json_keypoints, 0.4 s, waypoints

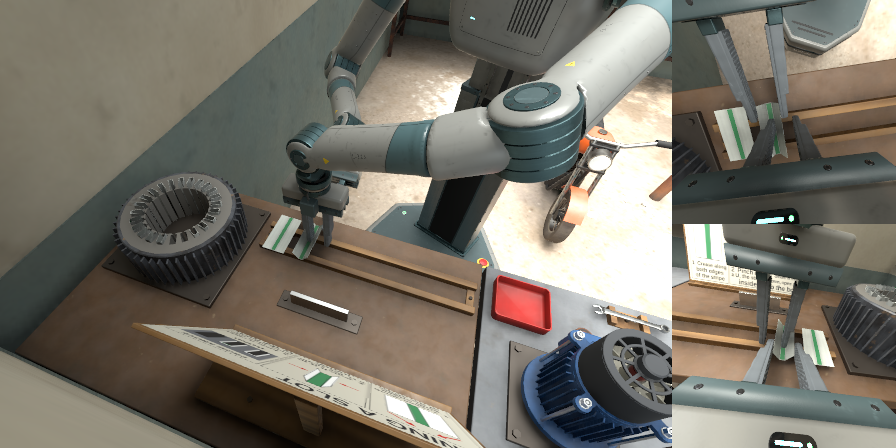R 560 -122 36, 83 35 -43, 39 -92 0, 38. L 582 -89 29, -2 4 -100, -39 92 4, 32. Base. Camera 919 258 670, -48 -42 -77, -68 73 2
{"right": {"points": [460.1, -163.9, 87.3, 548.7, -95.0, 35.9, 571.3, -148.3, 35.9]}, "left": {"points": [584.2, -93.3, 149.2, 572.0, -65.0, 30.4, 592.4, -113.0, 28.3]}, "base": [0.0, 0.0, 0.000]}

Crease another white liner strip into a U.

{"right": {"points": [459.2, -163.9, 79.6, 547.1, -93.2, 28.2, 571.2, -150.2, 28.2]}, "left": {"points": [584.8, -94.1, 145.2, 571.8, -64.2, 26.9, 592.1, -112.2, 24.0]}}
